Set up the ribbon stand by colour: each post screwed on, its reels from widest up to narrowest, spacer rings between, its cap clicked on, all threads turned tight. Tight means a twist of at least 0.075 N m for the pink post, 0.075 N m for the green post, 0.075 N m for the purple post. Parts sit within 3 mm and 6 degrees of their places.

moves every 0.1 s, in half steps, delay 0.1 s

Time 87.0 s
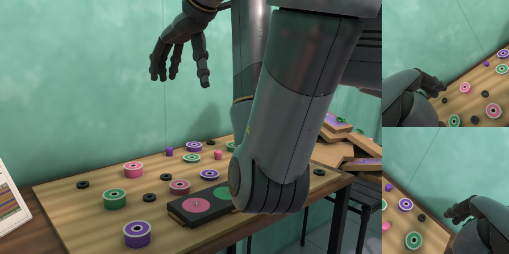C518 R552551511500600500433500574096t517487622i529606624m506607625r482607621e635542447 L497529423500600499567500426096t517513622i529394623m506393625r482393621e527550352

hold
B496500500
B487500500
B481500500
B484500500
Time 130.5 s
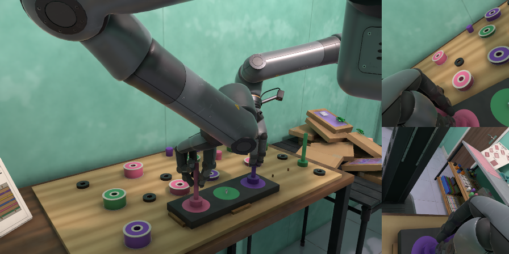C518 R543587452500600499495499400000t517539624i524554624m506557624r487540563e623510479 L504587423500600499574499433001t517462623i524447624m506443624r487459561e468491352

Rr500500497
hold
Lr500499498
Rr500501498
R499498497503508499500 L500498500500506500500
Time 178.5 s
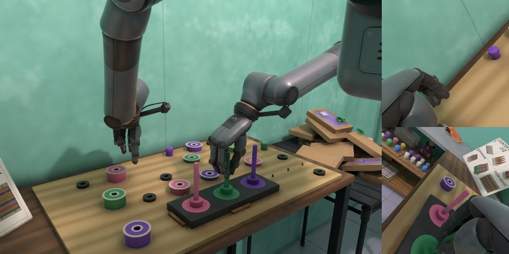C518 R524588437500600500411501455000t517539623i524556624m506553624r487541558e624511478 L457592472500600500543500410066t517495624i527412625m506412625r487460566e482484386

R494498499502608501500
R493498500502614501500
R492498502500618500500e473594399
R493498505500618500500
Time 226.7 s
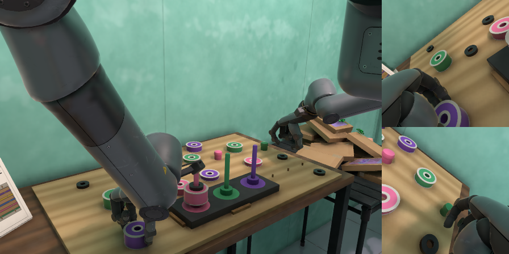C518 R578599507501600500447501585026t517517608i527575609m506543575r487540566e669523450 L473602396500600500568500427052t517490624i526422625m506421624r487460566e468488323

L501496498t501486499
L502478501t500486499i499507500m500508499r500500497
L505456507t500487499r500500497
L517434523500506500500
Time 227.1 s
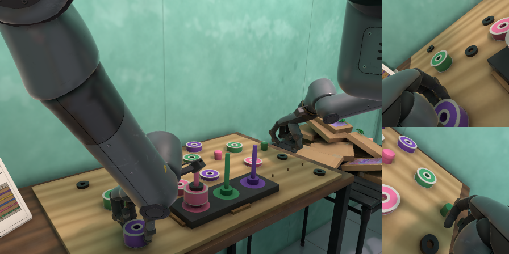C518 R578599507501600500447501585026t517517608i527575609m506543575r487540566e669523450 L474600396500600500568500427049t517487624i526421624m506420624r487460563e468486322

L527418541500510500500r500500497e497452501
L535412552500514500500e498452515
L539416560500518500500
L542418563500520500500r500499498
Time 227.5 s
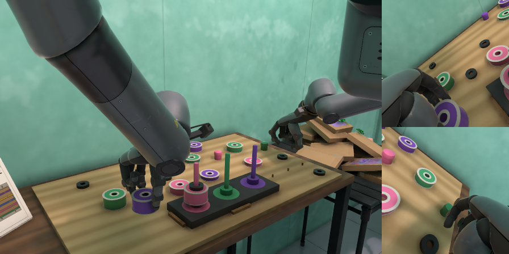C518 R578599507501600500447501585026t517517608i527575609m506543575r487540566e669524450 L479584404500600501563500422049t517487624i526422625m506421625r487460560e468477322

L545420565499520502500
L551432568499522502500e495470553
L559446573498522499500r500499499e493472565
L568466578500522500500e493486579
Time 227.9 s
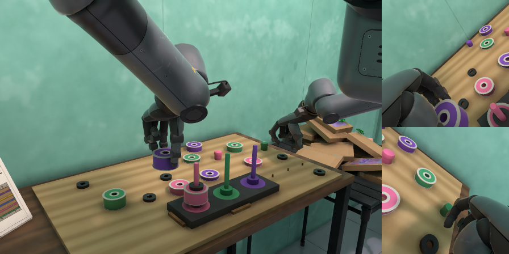C518 R578599507501600500447501585026t517517608i527575609m506543575r487540566e669523450 L489567419500600500550500413049t517487624i526422625m506421625r487459558e467470330

L576488576500524500500e500502592
L583498573500522500500m500508498r500499499e505512595
L588502567500522500500e511514594
L592504560502520501500e519518594
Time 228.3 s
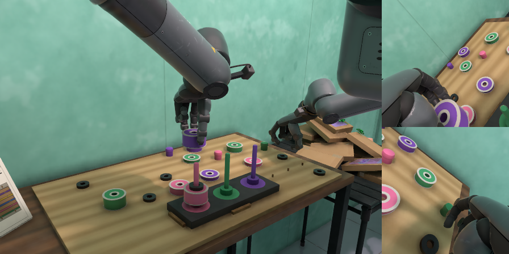C518 R578599507501600500447501585026t517517608i527575609m506543575r487540566e669523450 L505563436500600500534500406049t517487624i526422625m506421625r487458557e467469349

L593504558503518499500e526516591
L593504556501516498500e532514588
L587504553500514500500
L568504542
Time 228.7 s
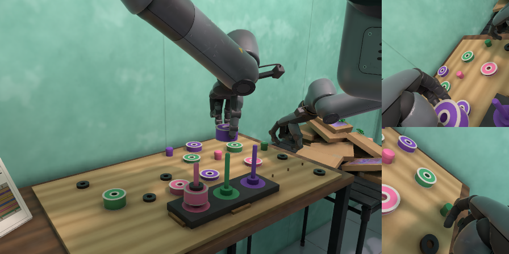C518 R578599507501600500447501585026t517517608i527575609m506543575r487540566e669523450 L525564449500600500521500402049t517487624i526422625m506421624r486457556e473472370

L546502529
L523500513
hold
L499498497501502498500
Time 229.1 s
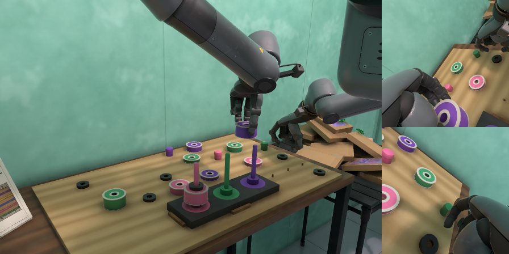C518 R578599507501600500447501585026t517517608i527575609m506543575r487540566e669523450 L536565456500600500518500402049t517487624i526422625m506421624r486457556e478475380

L498500499
hold
L501502498
L512506491
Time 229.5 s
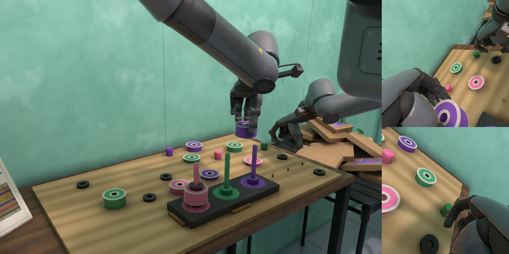C518 R578599507501600500447501585026t517517608i527575609m506543575r487540566e669523450 L536565456501600500517500401049t517487624i526422625m506421624r486457556e478476380

L522510482e507506508
L524514482
L521514487
L515516490
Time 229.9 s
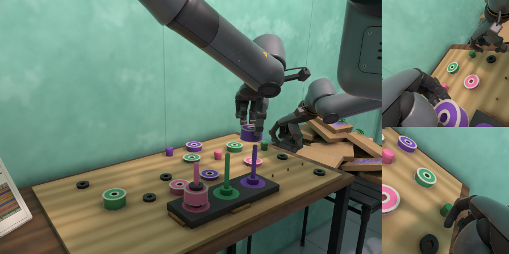C518 R578599507501600500447501585026t517517608i527575609m506543575r487540566e669523450 L540567454500600500517500401049t517487624i526422625m506421624r486457556e479477381

R498502499 L505514496
R494512499 L498514499
R489526498501500503500 L497514501
R491538499 L499514502
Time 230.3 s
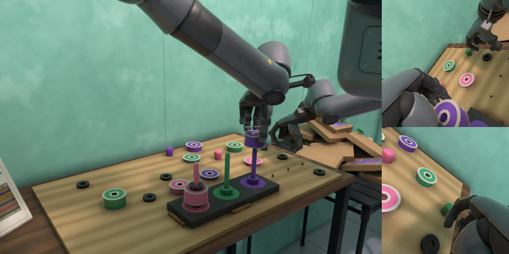C518 R577600507501600500447501585026t517517608i527575609m506543575r487540566e668524449 L542570452501600500517500401049t517487624i526422625m506421624r486457556e479480382

R496544500t500503500i500497500 L502518501t502486498
R498536499t500505500i499495500 L503538499
R498522499 L500558500e511538509
R498510499t500503500i499495500 L500572500e514548508
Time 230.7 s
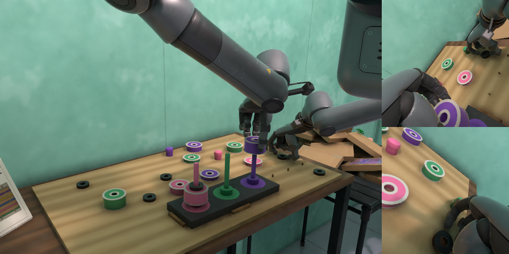C518 R576609507500600500447500585022t517519608i526573609m506543575r487540566e664529447 L542575452500600500517500401049t517487623i526422625m506421624r486457556e480485382

Ri499495500 L500576500e514554504
Rt501502500 L500562500e512548500
R502506501t501500500i500500501 L499542502t500490499i500505499m500506499e509530501
Rt501501500i500499500m500500499 L499522502t500497500i500502500m500502500
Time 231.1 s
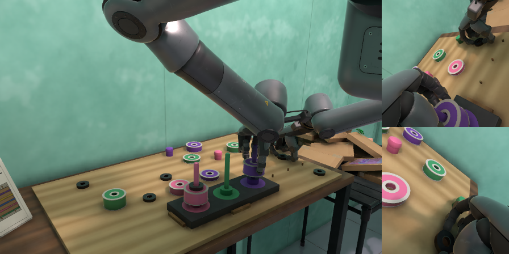C518 R576609507500600500447500585017t517522607i526568609m506543575r487540566e664530447 L542591452500600500517500401049t518487623i526422625m506421624r486457556e483495383

Rt501504499i500496498m500500497r500500497 L500506500t500501500i500499500m500499500
Rt501506499i500494498 Lt500501500i500498500m500498500
Rm500500497r500500497 Lt500501500i500498500m500498500
Rt500507499i499492498m500500497r500500497 Lt500502500i500497500m500498500
